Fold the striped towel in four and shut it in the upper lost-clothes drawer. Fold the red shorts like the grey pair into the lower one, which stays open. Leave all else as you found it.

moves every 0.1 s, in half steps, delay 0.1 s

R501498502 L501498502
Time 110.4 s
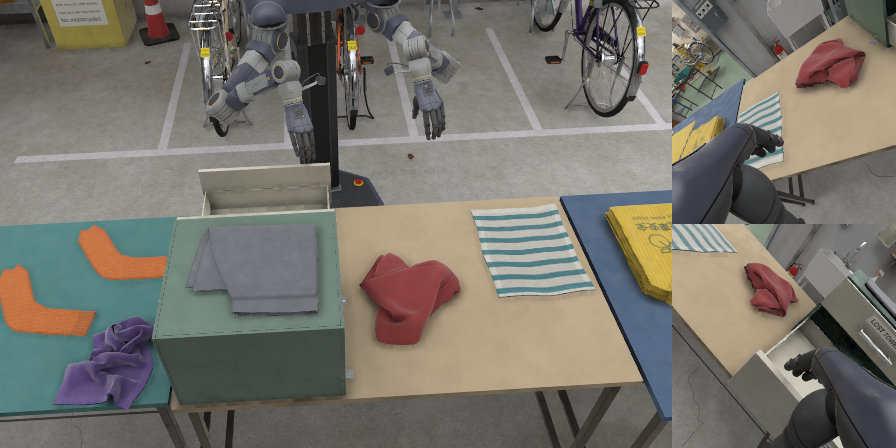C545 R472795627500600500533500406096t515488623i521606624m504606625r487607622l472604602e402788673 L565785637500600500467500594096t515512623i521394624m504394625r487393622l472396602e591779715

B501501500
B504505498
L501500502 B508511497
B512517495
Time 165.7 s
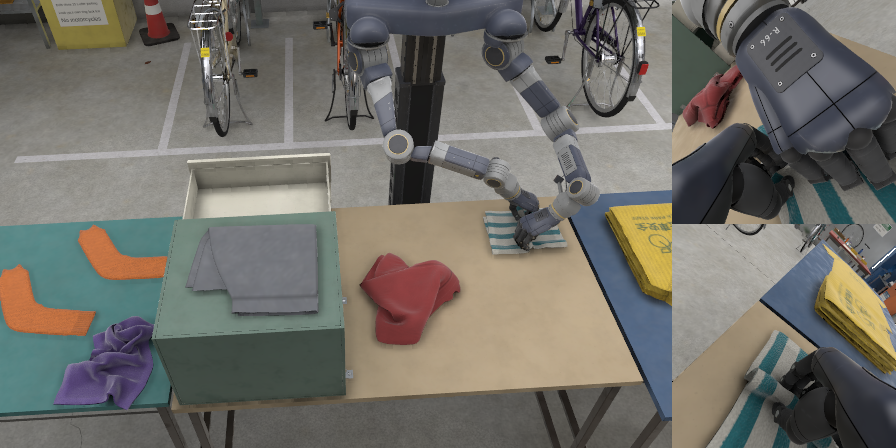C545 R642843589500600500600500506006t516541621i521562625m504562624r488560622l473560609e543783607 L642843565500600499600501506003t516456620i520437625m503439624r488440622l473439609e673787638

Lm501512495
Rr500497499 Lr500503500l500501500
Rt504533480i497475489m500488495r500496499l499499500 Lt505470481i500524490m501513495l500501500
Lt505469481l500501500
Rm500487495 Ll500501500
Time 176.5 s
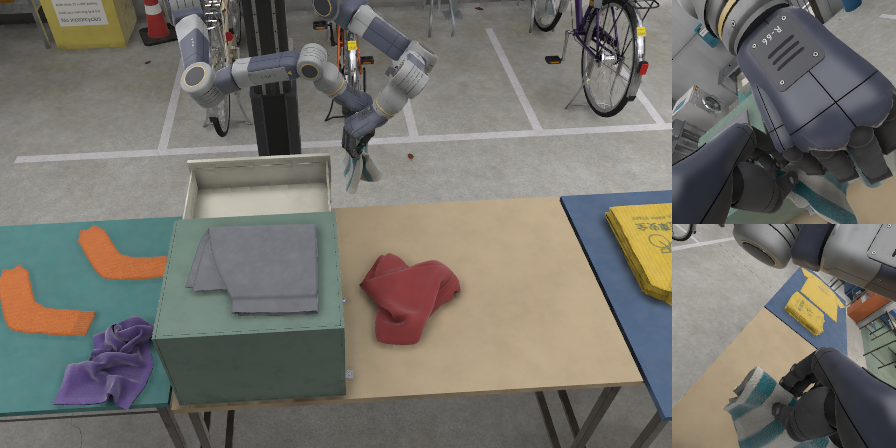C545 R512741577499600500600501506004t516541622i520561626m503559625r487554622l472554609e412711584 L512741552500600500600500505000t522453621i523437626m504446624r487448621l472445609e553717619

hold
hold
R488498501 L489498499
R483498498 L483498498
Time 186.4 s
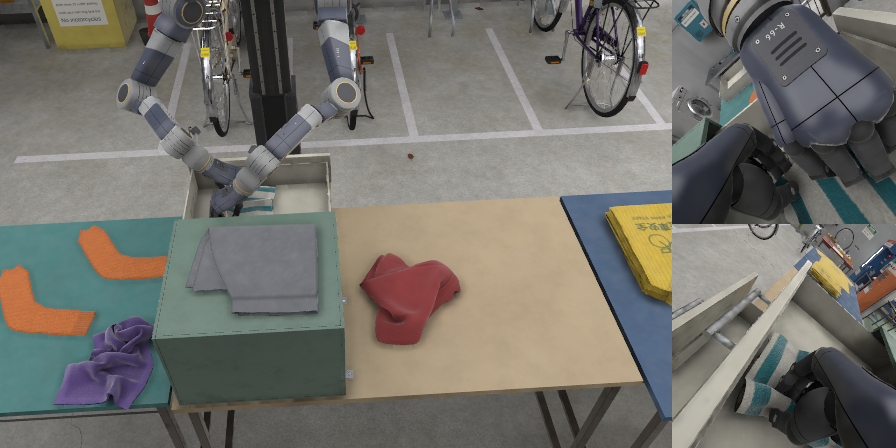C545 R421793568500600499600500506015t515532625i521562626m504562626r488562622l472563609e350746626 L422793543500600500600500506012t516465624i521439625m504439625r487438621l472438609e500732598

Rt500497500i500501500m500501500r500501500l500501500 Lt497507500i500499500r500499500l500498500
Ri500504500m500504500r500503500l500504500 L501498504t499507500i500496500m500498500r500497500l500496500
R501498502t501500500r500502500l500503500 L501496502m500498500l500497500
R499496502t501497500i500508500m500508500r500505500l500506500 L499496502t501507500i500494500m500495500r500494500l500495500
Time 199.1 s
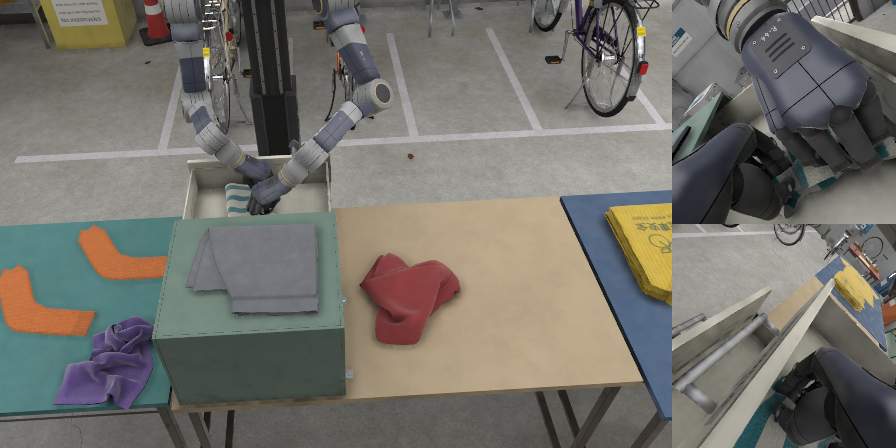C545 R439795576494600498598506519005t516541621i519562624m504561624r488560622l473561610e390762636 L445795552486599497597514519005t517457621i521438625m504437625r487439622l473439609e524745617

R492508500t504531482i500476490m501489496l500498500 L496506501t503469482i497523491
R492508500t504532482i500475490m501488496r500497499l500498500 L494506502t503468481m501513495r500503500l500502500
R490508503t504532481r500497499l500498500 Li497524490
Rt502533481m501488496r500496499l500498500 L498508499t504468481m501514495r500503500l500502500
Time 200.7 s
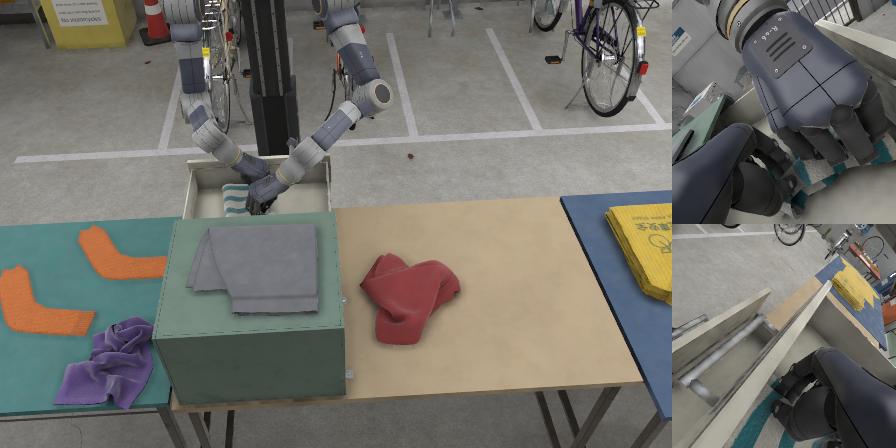C545 R437792575494600498598506519002t518543622i521561626m504559625r487554623l473554610e390762635 L444792551487599497597514519001t519456621i523439626m505441625r488446622l472444609e523744616

R493458504i499471487 L493458504
R490456503 L490456503i498527488m500513494
R488454501t504535478l500499500 L488454501r500501500l500501500
R487456499 L488456501t503466478i499528488m502513494
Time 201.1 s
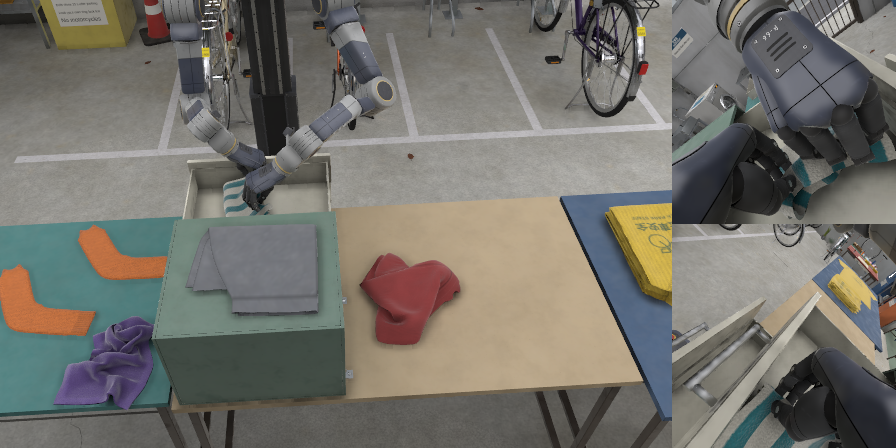C545 R435783575494600498598506519002t518542622i520561626m502558625r487553622l473554610e390761633 L442783551487599497597514519000t518455622i521439626m503443625r488447622l472445609e525741613

R488462501i499471487r501498499 L490460501t503465478l500501500
R490468503 L492468502r500501500
R494478502m502487494 L492476502l500501500
R496488501t504536478r500497499l500499500 Li499529487m500514493r500501500
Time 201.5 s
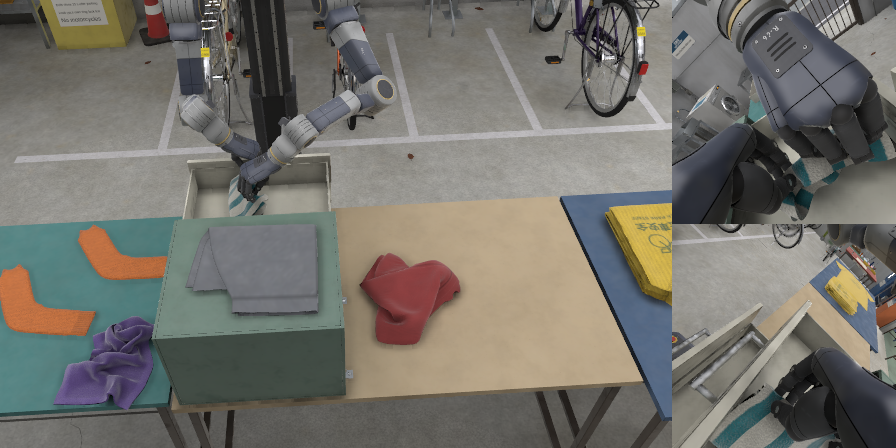C545 R433775575494600498598506519002t518542622i521560626m502557625r488553622l473553610e389760629 L440775551487599497597514519000t519455622i520438626m505443626r488448622l472446609e525738610

R499496502m502486494
L501500502
Rt504537477i498470486 Lt503465478r500501500l500501500
hold
Rr500498500l500499500
Rt503538477m503486493
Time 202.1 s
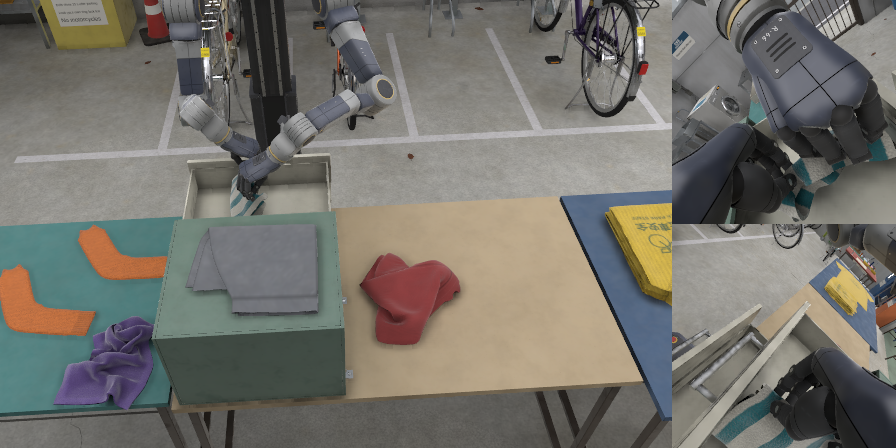C545 R433774575494600498598506519001t519542622i522560627m502556626r487552622l473552610e389760628 L440774551487599497597514519000t519454622i521438627m504444625r488450622l472448609e525738610

R501502504 L501502504t503465477
R505512503r501498499 L505512503
R509524504 L511522501
R513532503i497469486r500498499 L513532503
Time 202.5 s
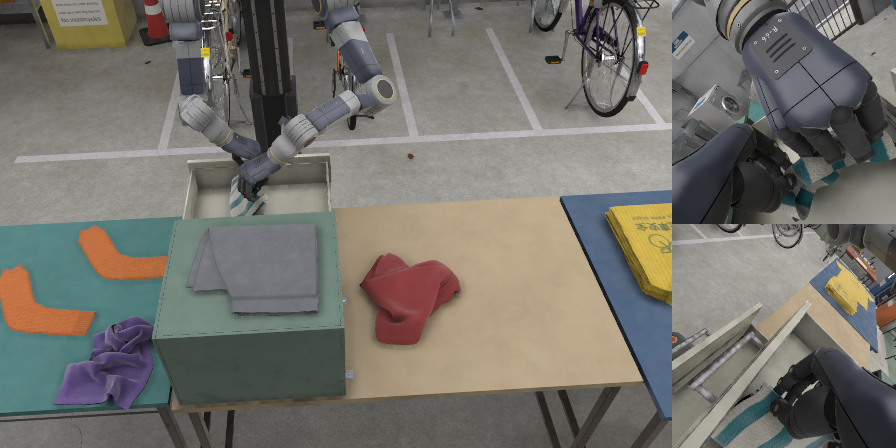C545 R434776575494600498598506519001t519542623i522560627m504557626r487551622l473551610e390760629 L440776551487599497597513519000t519454622i521438627m504444625r488450622l472448609e525738610

R516538504 L516538504e503510512
R516540504 L516540504e503508512
R514538504t503538476i498469485m501485493r500498499l500499500 L513538503
R509532504 L511532501
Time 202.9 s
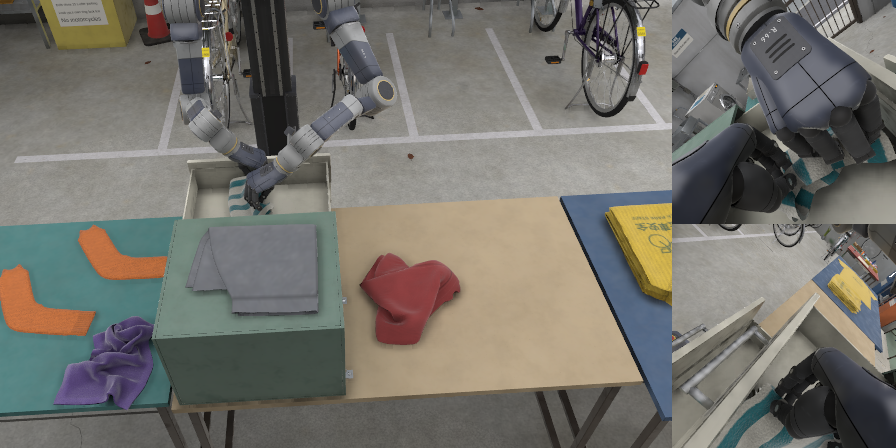C545 R437785575494600499598506519001t519542623i521560627m504556626r487550622l473551610e390761632 L444784551487599497597514519000t519454622i521438627m504444625r488450622l472448609e526741613

R505526503 L507524502
R503518503 L503516503
R501512502t503539476r501498500 L501512502t502466479m501512494
Lt500478487i499521491m500506496r500495500l500496500
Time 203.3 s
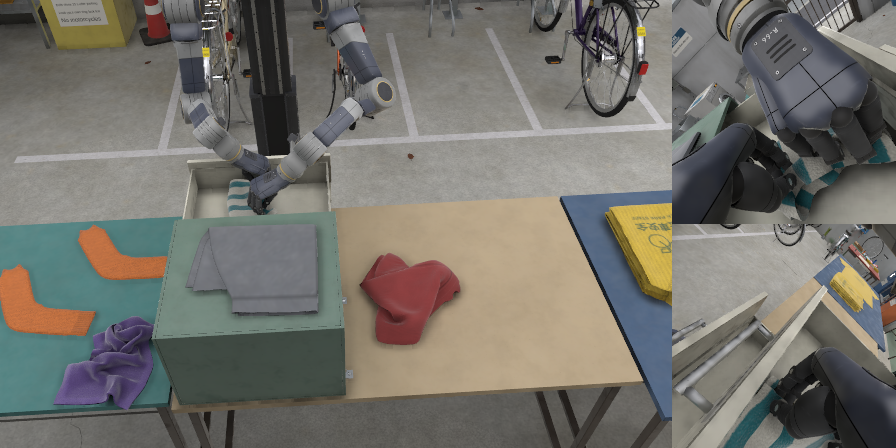C545 R439790575494600498598506519001t519542623i521560627m504556626r487550622l473550610e390762634 L445790551487599497597514519000t519454622i521438627m504444625r488450622l472448609e525743616

Lt497501499i500506497m500497499r500492500l500491500
Lt496516502i500497499m500491500r500488500l500488500
Lt496519503i500496499m500490501r500492499
Lt496518502i499495499m500491501r500491500l500492500
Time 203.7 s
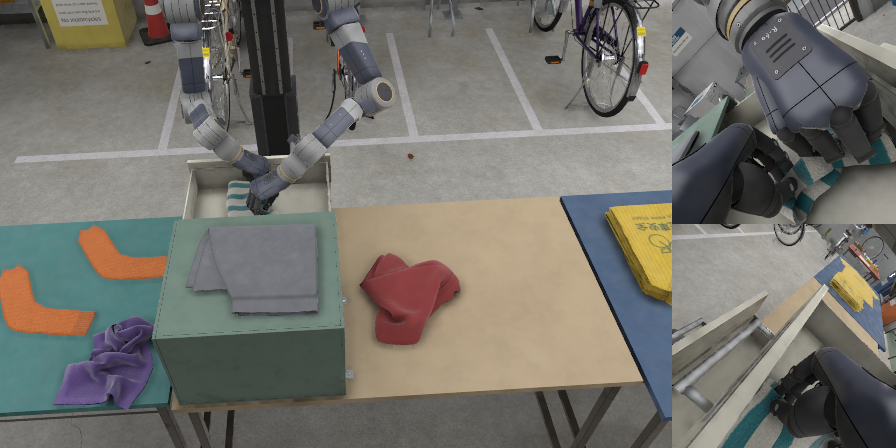C545 R438790575494600498598506519001t519543623i521560627m504556626r487550622l473550610e390762634 L445790551487599497597514519009t517462623i521438625m504439625r488440622l472438609e525743616

Lt498509501m500497500
Lt500501500i500499500
Lr500499500
hold
Li500501500
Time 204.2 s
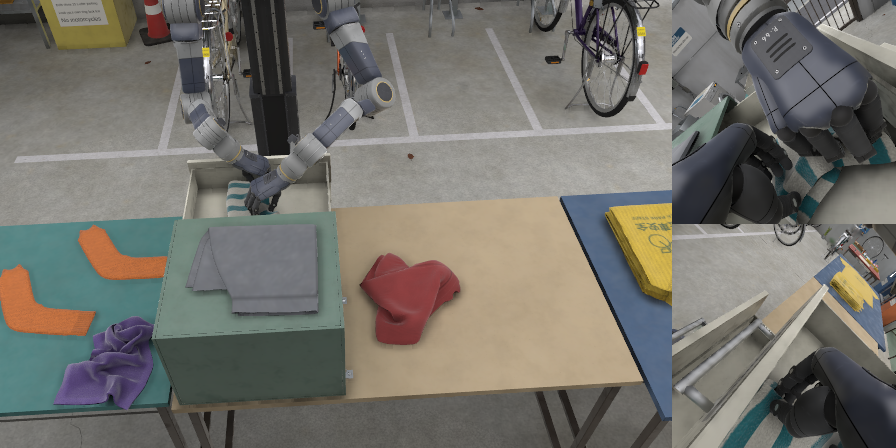C545 R438790575494600498598506519001t519543623i521560627m504556626r487549622l473550610e390762634 L445790551487599497597514519024t515473624i521434625m504434625r488434622l472432609e525743616

Lt500499500
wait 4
R499506502 L501496502
R499510502t502538476 L501494502
R499510502t501528485i498476490m500490495r500502500l499503500 L501490502
R499508502t498509496i499488495m500496497r500506500l499507500 L505486503
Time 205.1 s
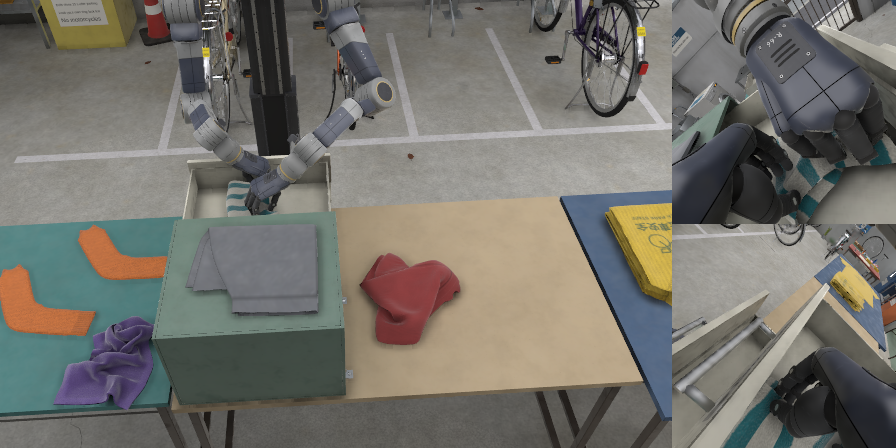C545 R438791575494600498598506519001t519543623i521560627m504556626r487549622l473550610e390762635 L445789551487599497597514519023t515472624i521434625m504434625r488434622l472432609e525743615

Rt496488501i499505498m500508499r500515500l499516500 L509480504
R501498502t494493501i497498498m500501499r500508499l500506500 L513478503
R501492502t494485501i498507498m500510499r500513499l501509500 L515476502
R499488502t496483500i499509499m500510499r500511499l500508500 L518478503
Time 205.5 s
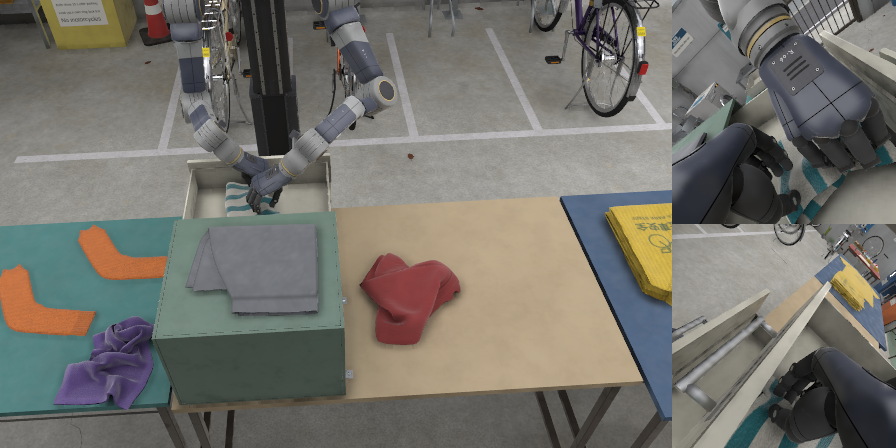C545 R438792575494600498598506519011t516535624i521561625m504561625r487560622l472561610e390762635 L447785551487599497597514519023t515472624i521434625m504434625r488434622l472432609e527742616

R499492502t497483500i500509500m500509500r500509500l500510500 L513486503
Rt499491500m500504501
Rt501501501
Rt502505500
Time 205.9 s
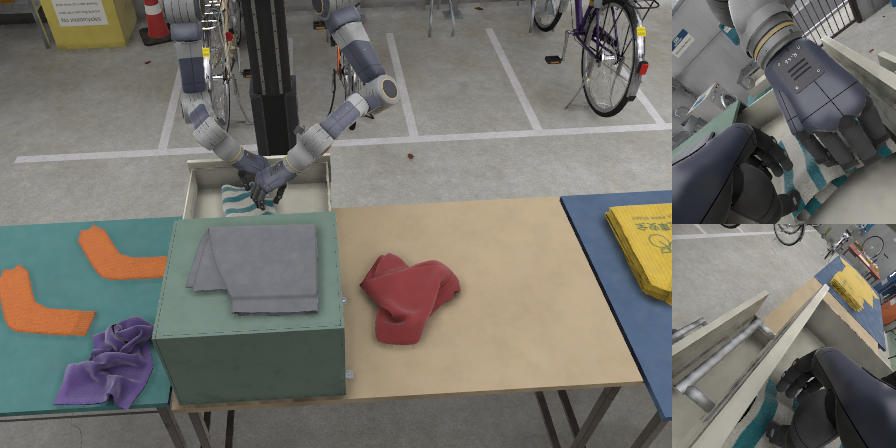C545 R438791575494600498598506519036t513519624i521570625m504570625r487570621l472571610e390762635 L450783551487599497597514519023t515472624i521434625m504434625r488434622l472432609e528742616

hold
hold
R498490501t500501500 L507496504
R496482501500502500500 L514492506501500498500
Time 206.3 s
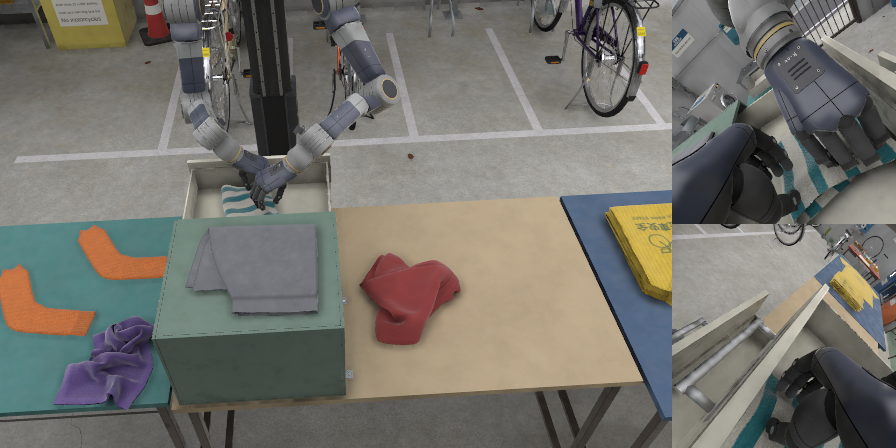C545 R438791575494600498598506519032t515524624i521570625m504570626r487570621l472571610e390762635 L450783551487599497597514519023t515472624i521434625m504434625r488434622l472432609e528742616

R494476500500504500500 L523488508501502496500
R491470498501504498500 L529484508501502496500e521488500
R485468498501506498500 L536482511500502494500
R481468497501506498500 L540480510500502494500
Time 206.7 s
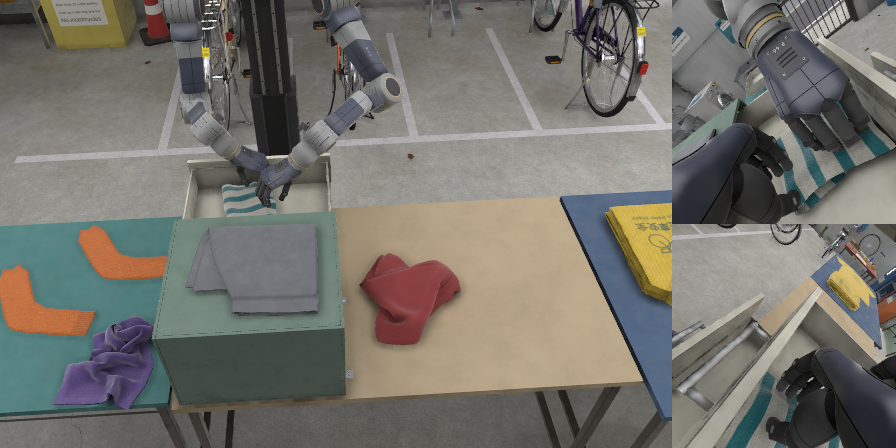C545 R437786575494600499598506517031t515524624i521570625m504570626r487570621l472571610e390762633 L454781552489599498598511519023t515472624i521434625m504434625r488434622l472432609e531740617

R477470498499506496500 L541480512502504493500
R473472499499508496500 L541480512502504493500
R467474501501508498500 L541480512500502494500
R463476500501506498500 L540482510500502494500
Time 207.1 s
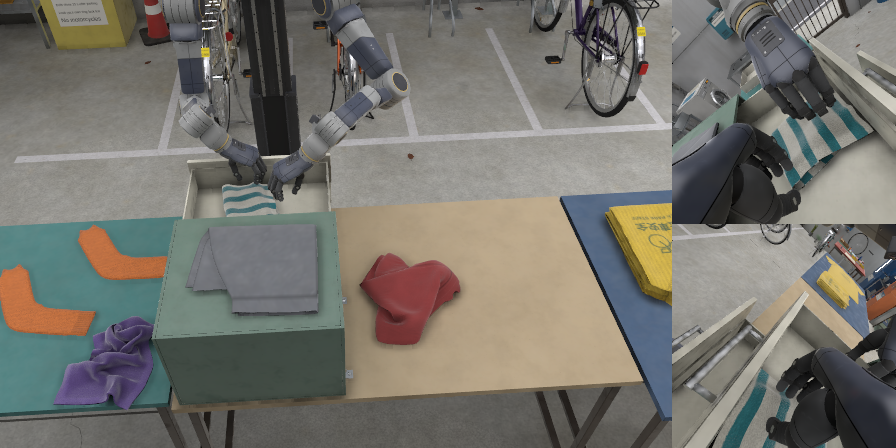C545 R432779574497600499599503512031t515524624i521570625m504570626r487570621l472571610e389761633 L464776554494600499598506516023t515472624i521434625m504434625r488434622l472432609e536738619

R462480498501506498500 L536482511502502493500
R464484498501506498500 L532484510502502493500
R471490500499504498500 L527488507501502496500
R478494502499502498500 L518490505501502498500
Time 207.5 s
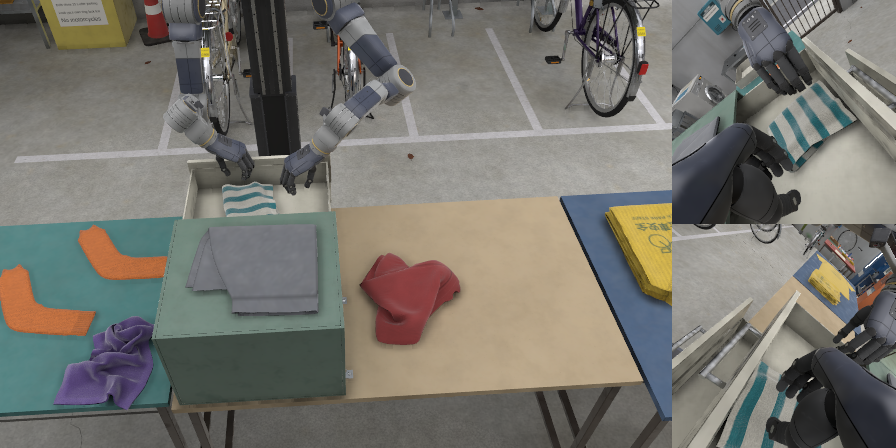C545 R424775573499600500600501507031t515524624i521570625m504570626r487570621l472571610e388761632 L472773556499600500599501515023t515472624i521434625m504434625r488434622l472432609e540736620

R486496502
hold
L501500502
R501500502
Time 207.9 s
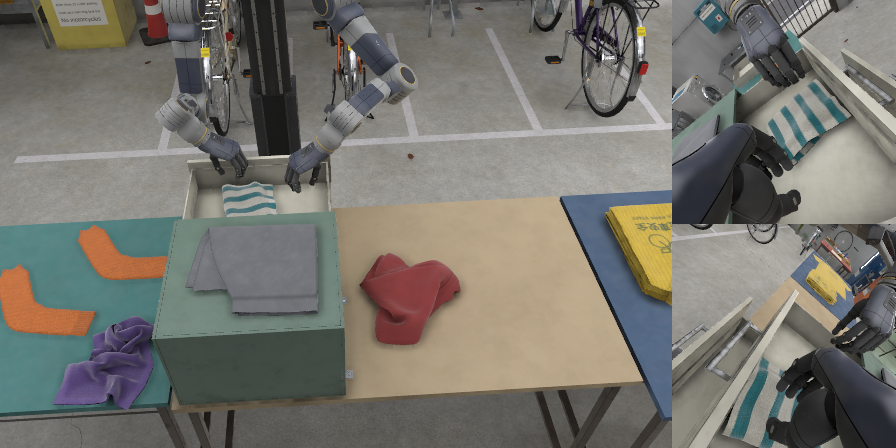C545 R421774573500600500600500506031t515524624i521570625m504570626r487570621l472571610e388761633 L475772556500600500599500514023t515472624i521434625m504434625r488434622l472432609e541736621

hold
hold
R492494502500502500500 L490498509e502496499
R482488501500506500500 L481498516499500502500l501499500e501500502
R473480501500508500500 L472502520499502504500
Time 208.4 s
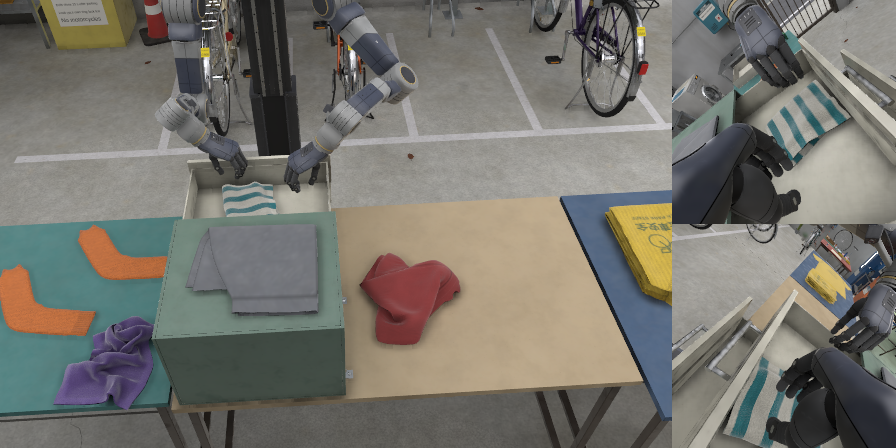C545 R420773573500600500600500505031t515524624i521570625m504570626r487570621l472571610e387761632 L474772557500600500599500514023t515472624i521434625m504434625r488434622l472432609e541735621

R467476501500510500500 L464504527499502504500t500501500i500499500r500499500
R463474500500512500500 L459506530499502504500
R460474499500514500500e477496492 L457508531498504507500m500499500l500499500
R461474501500514500500e465496493 L457512531498504507500
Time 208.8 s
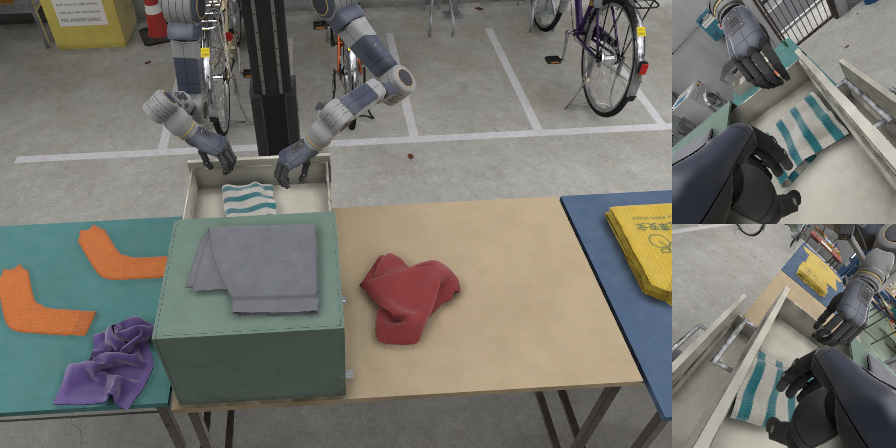C545 R413768573500600500600500496031t515524624i521570625m504570626r487570621l472571610e386761632 L466773563496600500599504513024t515473624i521434625m504434625r488433622l473431609e540738623

R461478501500514500500e465496495 L460514530500502506500
R465480501499514498500e475496501 L460516528500502506500
R468482503499516496500e481498505 L461518525499504504500t500501500i500499500r500499500
R468484505499516496500e486500508 L463520523498502507500
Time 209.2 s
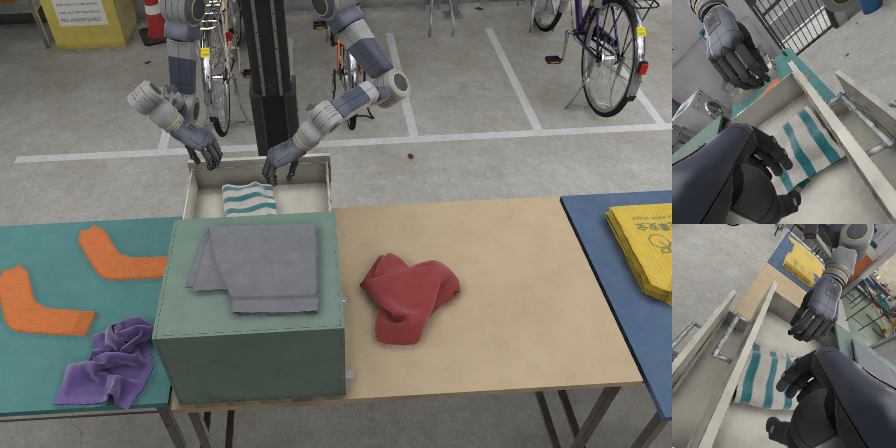C545 R405764573501600500599499485031t515524624i521570625m504570626r487570621l472571610e380760631 L457776569491600499599509510025t515473624i521434625m504433625r488433622l473431609e537743626

R467486509499516496500e489502511 L465522522498500507500
R470486512498516494500e490502515 L467528522500500506500
R471488514498516494500e492502517 L469532521500500506500
R475490513498516494500e497504518 L472534518500500506500
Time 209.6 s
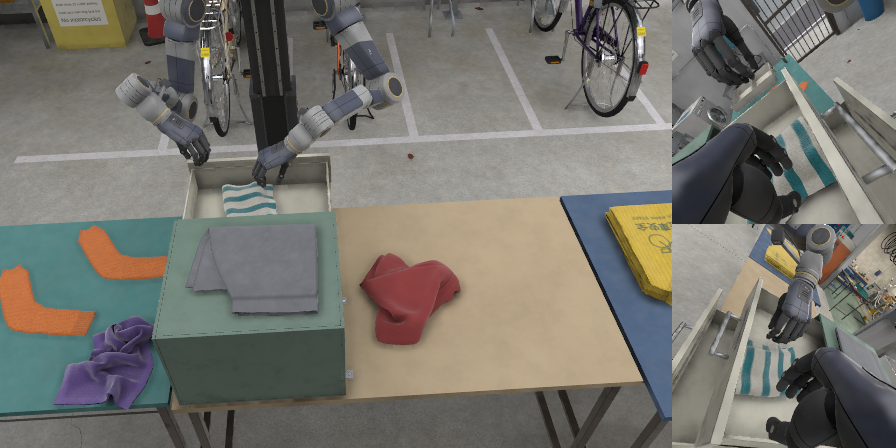C545 R398761574505600498596495473031t515524624i521570625m504570626r487570621l472571610e377761634 L449782573487599499599513510026t515474624i521433625m504433625r488432622l473431609e533747629

R479492514499514496500e500504515 L475532513499500504500
R484496511499510498500e501502512 L480526510499500504500
R490498509499508498500e500502508 L488520508
R495498505e499502504 L495510505
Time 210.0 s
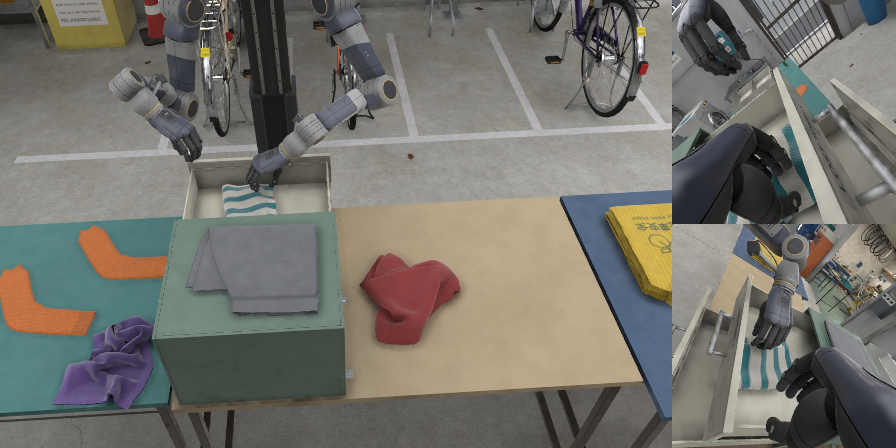C545 R394759576508600497593492464031t515524624i521570625m504570626r487570621l472571610e377761638 L443789575483599498598517509026t515474624i521433625m504433625r488432622l473431609e529751632

hold
hold
hold
L501510502
L501520502
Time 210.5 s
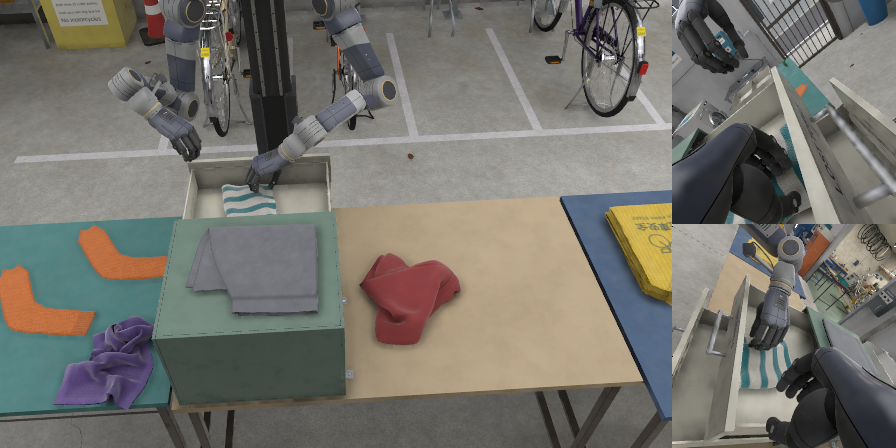C545 R394759577508600497593491463031t515524624i521570625m504570626r487570621l472571610e377762639 L443790576483599498598517510026t515474624i521433625m504433625r488432622l473431609e529751633

L501520502
L501516502
L501512502
L501510504
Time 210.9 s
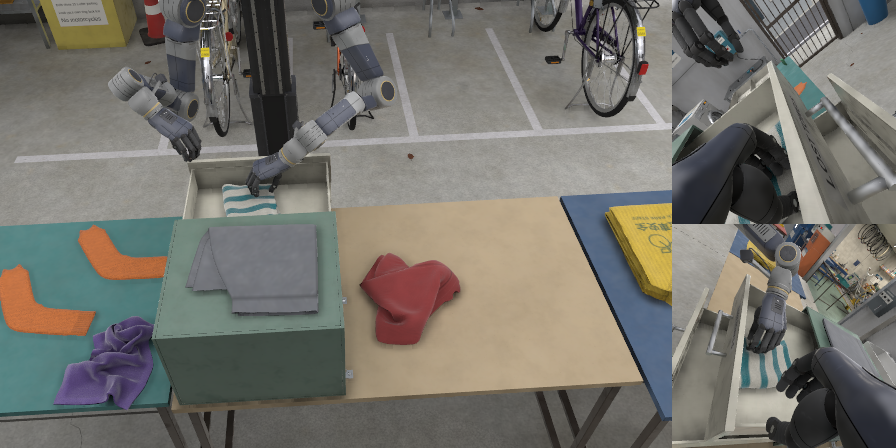C545 R393759577508600497593492463031t515524624i521570625m504570626r487570621l472571610e377762639 L443794576483598498598517510026t515474624i521432625m504433625r488432622l473431609e528752634

L501508504
L501508502
R501500502
hold
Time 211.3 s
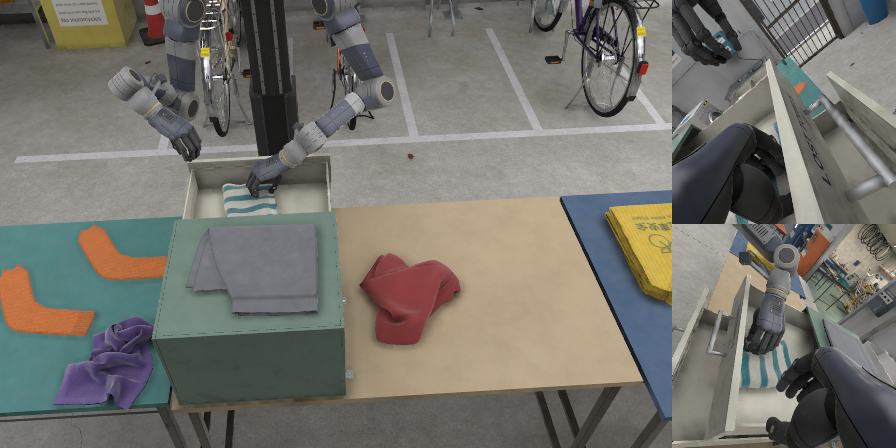C545 R393759577508600497593492463031t515524624i521570625m504570626r487570621l472571610e377762639 L443795576482598498598518510026t515473624i521432625m504433625r488432622l473431609e528753634

hold
Lt500498500i500503500m500502500r500502500l500502500
L499506502t501495499i500502500m500501500r500505500l500505500
Lt501490498i500505499m500502500
L497506503t501486496i500507498m500503499r500505500l500504500
L497506503m500503499
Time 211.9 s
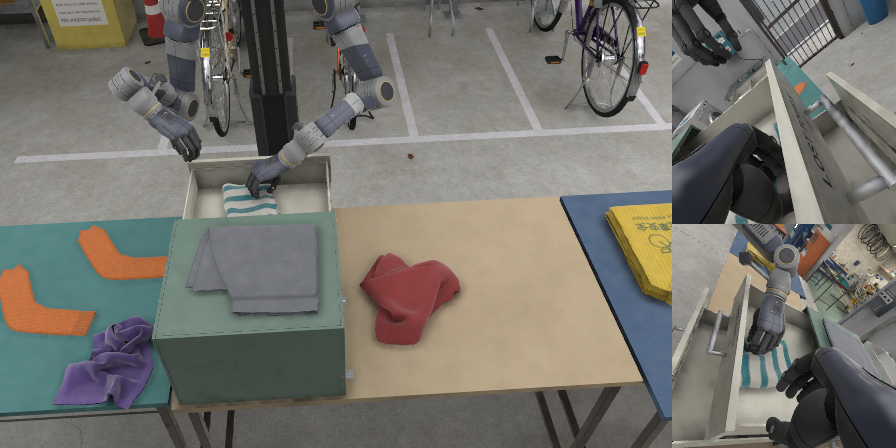C545 R393759577508600497593492463031t515524624i521570625m504570626r487570621l472571610e377762639 L443795575482598498598518510018t516468623i521435625m504434625r488436622l473435609e527753634

L497506503m500503500
Ll500501500
L499504502t500496499i500503499m500502500r500502500
L497504503m500502500l500501500
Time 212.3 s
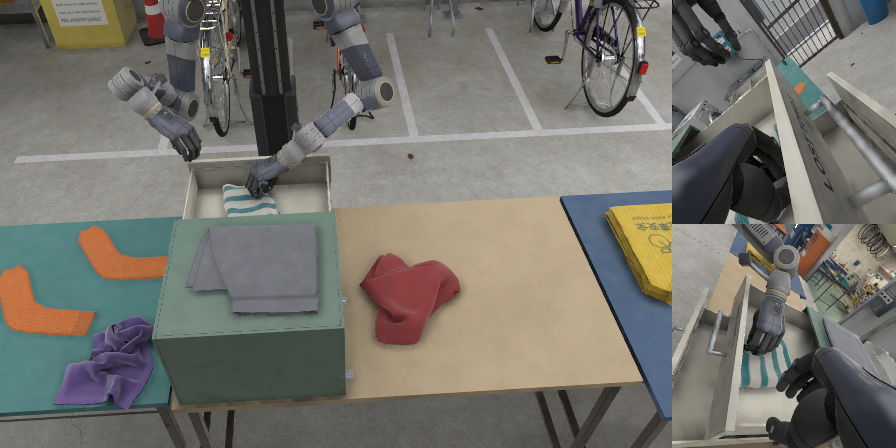C545 R393759577508600497593492463031t515524624i521570625m504570626r487570621l472571610e377762639 L442795575482598498598518510008t516461621i521439624m504436624r488438622l473437609e527753634

Ll500501500
L497504503t500495499m500502500
Li500503500r500501500l500501500
hold
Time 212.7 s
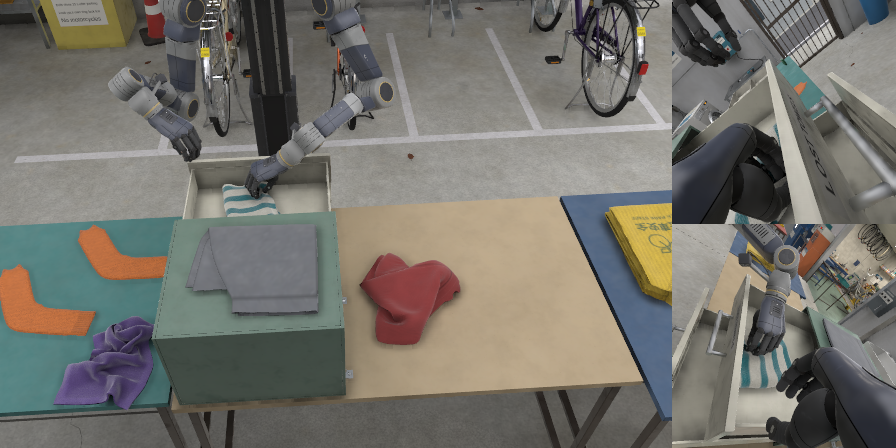C545 R394759577508600497593492463031t515524624i521570625m504570626r487570621l472571610e377762639 L441795575482598498598518510007t516461622i521440623m504438624r488439622l472438609e527753633

L499506502t500494498m500502500r500502500l500501500
Li499503499l500501500
Lm500502500l500501500
Li500503499l500501500
hold
L501504502
L501498502
L499490502
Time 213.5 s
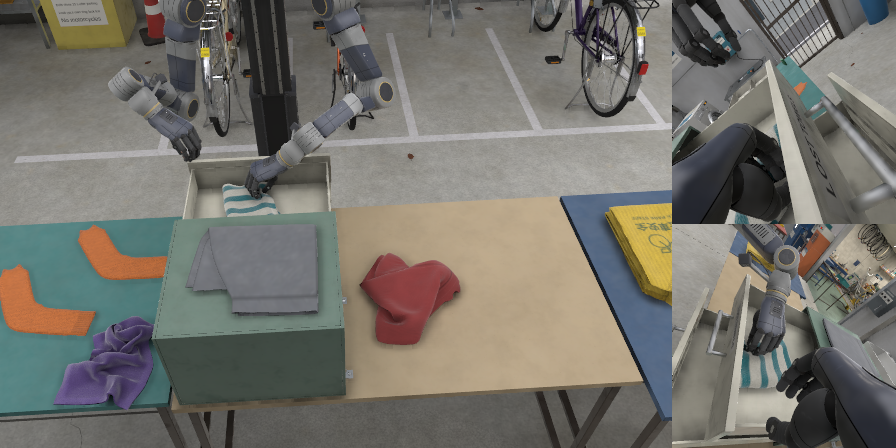C545 R394759577508600497593492463031t515524624i521570625m504570626r487570621l472571610e377762639 L441795575482598498598518509006t516461622i521441624m504439624r488441622l472440609e527753633

L496482499t500493498
L491472496
L486466496i499503499m500502499r500501500l500501500e505484472
L482462495i499504499
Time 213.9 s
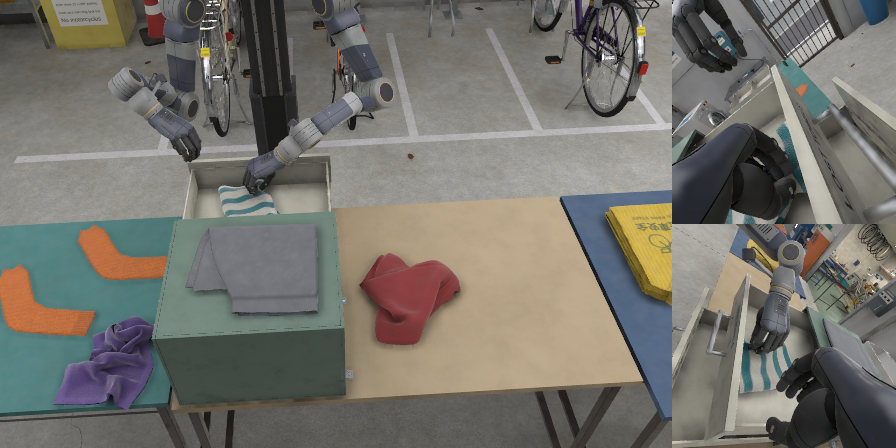C545 R393759577508600497593492463031t515524624i521570625m504570626r487570621l472571610e377762639 L440790575483599498598517510004t516459622i521441624m504439624r488441622l472440609e527752631

L477460492m500503499r500501500
L473460491
L471464493t501494498
L473468493r500501500l500501500
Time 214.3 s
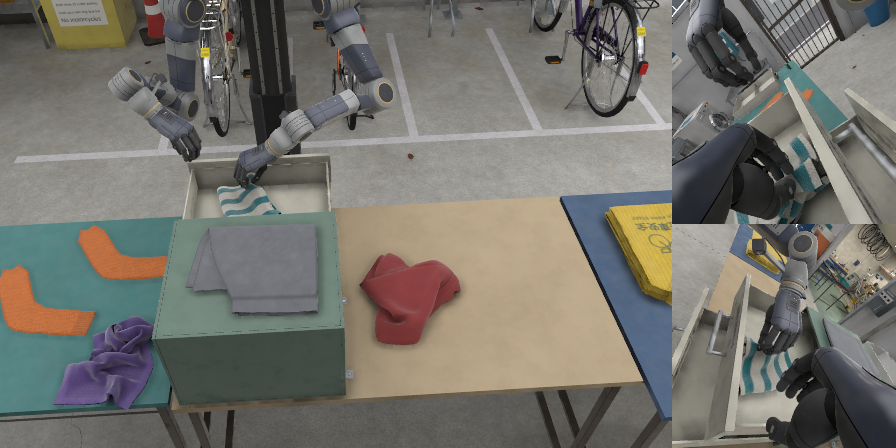C545 R393759577508600497593492463031t515524624i521570625m504570626r487570621l472571610e377762639 L434782572483599498598517509004t515459622i520441624m504440624r488442622l472441609e526748624

L476476494
L482482497
L492490500
hold
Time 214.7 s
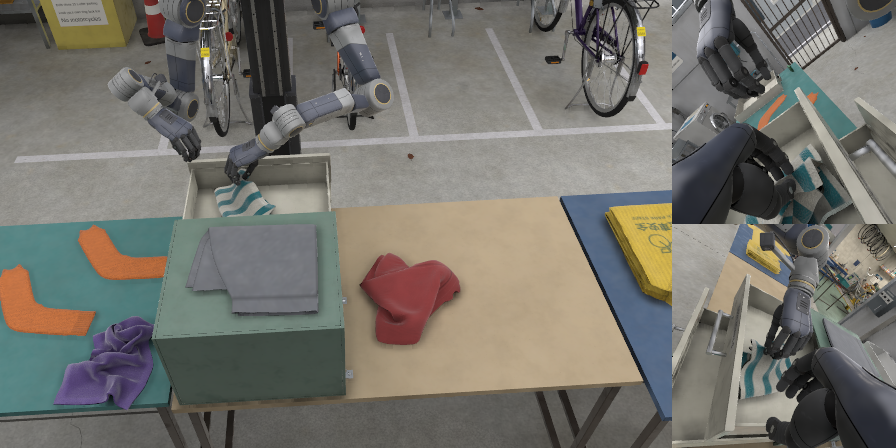C545 R393759577508600497593492463031t515524624i521570625m504570626r487570621l472571610e377762639 L429777571483599498598517509004t515459622i520441624m504440624r488443622l472441609e524745618

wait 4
L502500501
hold
hold
hold
L501504502
L503512503
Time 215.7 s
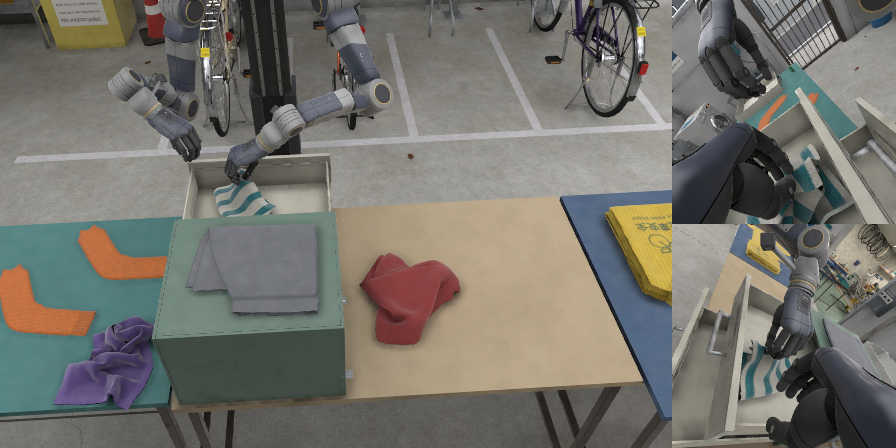C545 R393759577508600497593492463031t515524624i521570625m504570626r487570621l472571610e377762639 L430777571483599498598517510004t515459622i520441624m504440624r488443622l472442609e524745618

L505518505499498498500
L505524505499496496500
L506528507499494496500
L508528506501494496500
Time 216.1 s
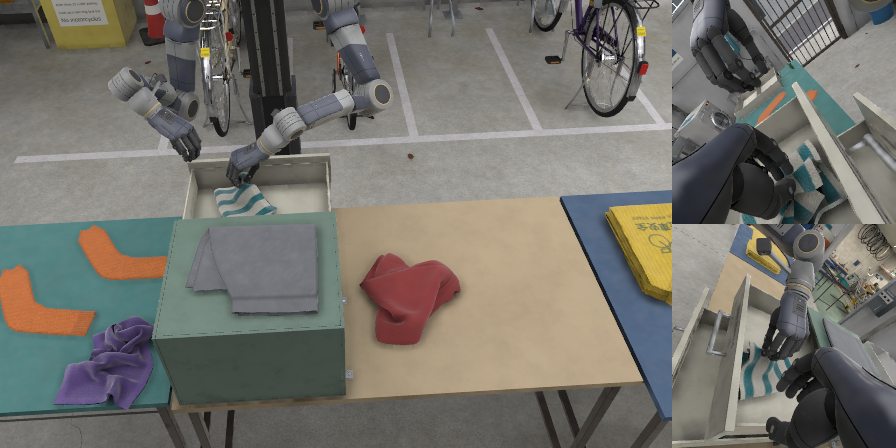C545 R393759577508600497593492463031t515524624i521570625m504570626r487570621l472571610e377762639 L430781571484599498598516511004t515459622i520441624m504440624r488443622l472442609e524747620

L508528506501494496500e503504510
L508530506501494496500e503504510
L508528506501494496500
L508524506499494498500i500504499
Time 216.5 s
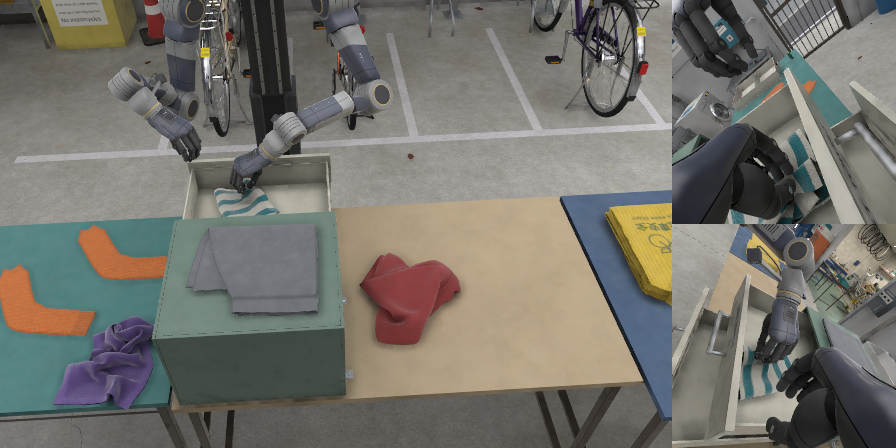C545 R393759577508600497593491463031t515524624i521570625m504570626r487570621l472571610e377761639 L432788572488599498598513516004t515459622i520441624m504440624r488443622l472442609e524748623

L506520507499496498500
L505514505
L503508503i500504499
hold
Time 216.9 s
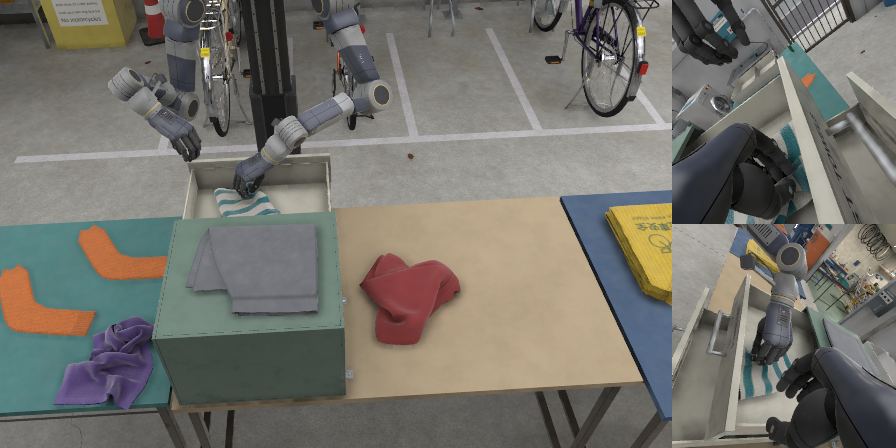C545 R393759577508600497593491463031t515524624i521570625m504570626r487570621l472571610e377761639 L433792573489599498598511519003t515459622i520441624m504440624r488443622l472442609e524750625

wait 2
L501500502t501498500i500501500m500500501r500498500l500498500
Lt500507502i500497501m500497501r500494500l500493500
Lt500512502i500494501m500494501r500491500l500492500
Lt500513502i500493501l500492500
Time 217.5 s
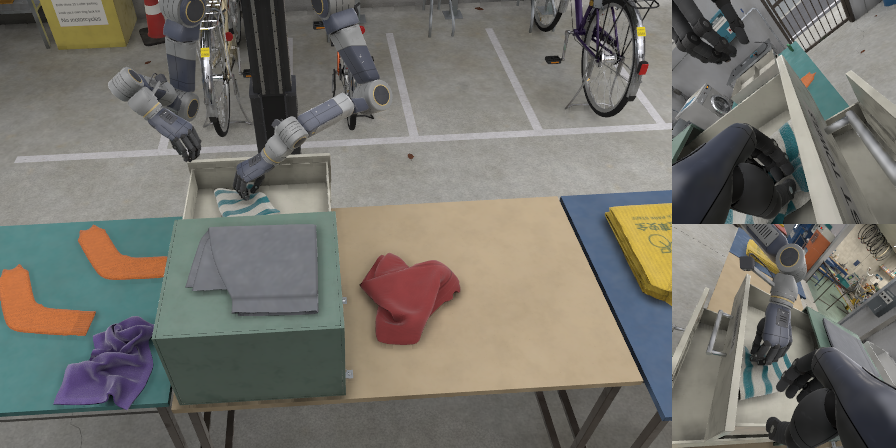C545 R393759577508600497593492463031t515524624i521570625m504570626r487570621l472571610e377761639 L433793573489599498598511519005t515460622i521441625m504440625r488441622l472439609e524750625

Lt500512502i501494501m500495501r500495500
Lt500509501i501495501m501496501
Lt500503500
Lt500502500i500494500m500494501r500497500l500497500
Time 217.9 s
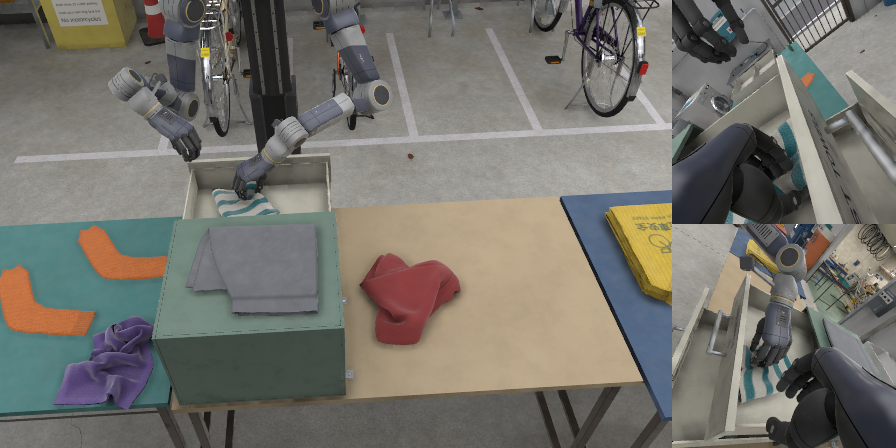C545 R393759577508600497593492463031t515524624i521570625m504570626r487570621l472571610e377761639 L434793573489599498598511519025t515474625i521434626m504434625r488434622l472432609e524750625

L501498502i500494500m500494501r500497500
L503496503t500502500i500493499m500493500r500496500l500495500
L505492503t500503500i500494500m500493500r500496500l500496500
L505488503i500497500
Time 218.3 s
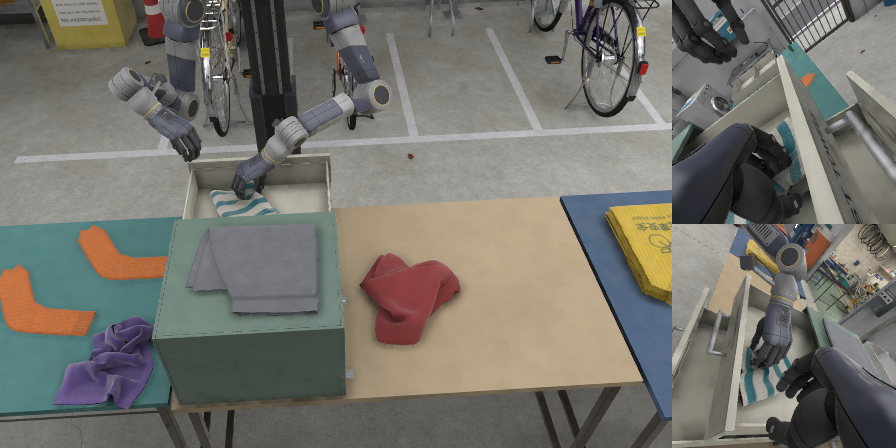C545 R393759577508600497593492463031t515524624i521570625m504570626r487570621l472571610e377761639 L434792573489599498598511519033t515476625i521428625m504428626r488431622l472428609e524750626

L507482502i500501500
L507478502i500503500m500501500
L509472502500498500500m500504500
L511470501
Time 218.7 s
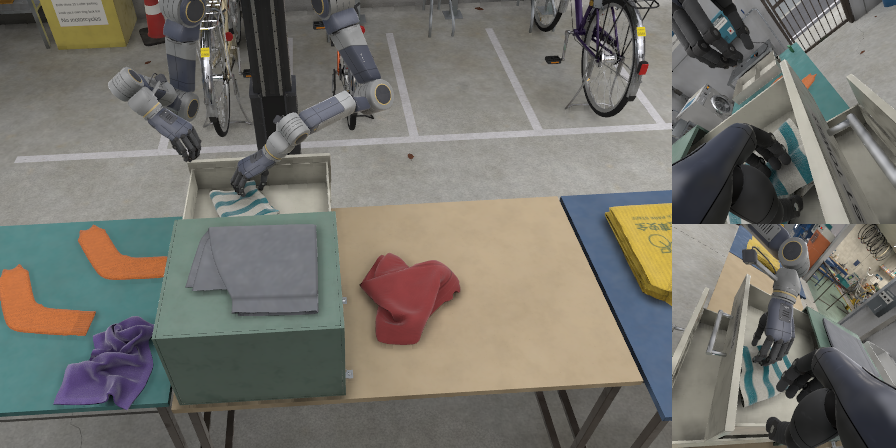C545 R393759577508600497593492463031t515524624i521570625m504570626r487570621l472571610e377761639 L435789573489599498598511518038t515478625i521426625m504424625r488428622l472426609e525750625

L507480502
L503492503
hold
hold
